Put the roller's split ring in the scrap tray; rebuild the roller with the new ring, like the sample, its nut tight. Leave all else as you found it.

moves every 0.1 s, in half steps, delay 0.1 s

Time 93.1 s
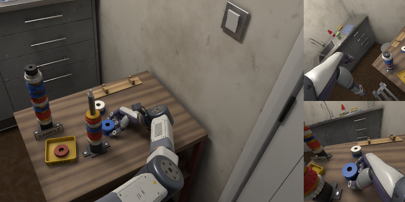C542 R475701429430566474465500594029t515516624i515576625m506544571r490540563l479539556e515647342 L386600403500600500526500403096t515512623i521394624m504394625r487393622l472396602e332584330

R500442500500500500500m500500497r500500497l500500498
R499422498
R499410498m500500497r500501497l500501498
R499400496
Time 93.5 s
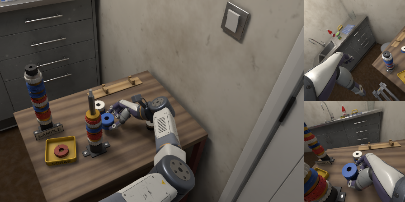C542 R475690429430566474465500594029t515517624i515576626m507544567r490540559l479539554e522644339 L386600403500600500526500403096t515512623i521394624m504394625r487393622l472396602e332584330

R499394496m500500497r500501498l500501498e538456495
R498392494
R500392494
R498394494500498500500m500501499r499501499l500501499
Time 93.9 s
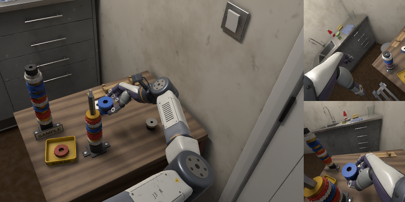C542 R475668428430566474465500594029t515517624i515576626m507544564r490541557l478541552e530635337 L386600403500600500526500403096t515512623i521394624m504394625r487393622l472396602e332584330

R499394496
R499394496
R498394494r500502499e511458507
R496404489
